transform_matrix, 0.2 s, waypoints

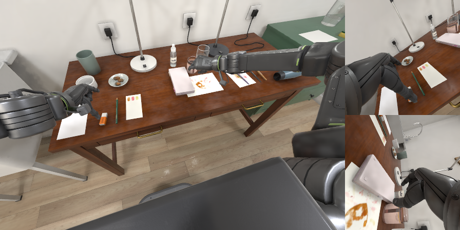R 617 -286 93, 63 5 -78, 31 90 31, 25, tips 13 13 104, 13 65 105, 5 36 62, -8 34 55, -18 32 50. L 463 138 170, 24 -22 -95, -96 7 -26, 61, tips 13 11 103, 13 -88 104, 5 -37 62, -9 -34 56, -18 -33 50. Camera 122 -21 509, 54 -16 -83, -29 -96 0
right matrix: -0.712 0.314 0.628 0.617 0.439 0.897 0.049 -0.286 -0.548 0.310 -0.777 0.093; gripper: 0.025; thumb: 0.013 0.013 0.104; index: 0.013 0.065 0.105; middle: 0.005 0.036 0.062; ring: -0.008 0.034 0.055; little: -0.018 0.032 0.050
left matrix: -0.126 -0.963 0.237 0.463 -0.972 0.072 -0.225 0.138 0.199 -0.258 -0.945 0.170; gripper: 0.061; thumb: 0.013 0.011 0.103; index: 0.013 -0.088 0.104; middle: 0.005 -0.037 0.062; ring: -0.009 -0.034 0.056; little: -0.018 -0.033 0.050

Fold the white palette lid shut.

done
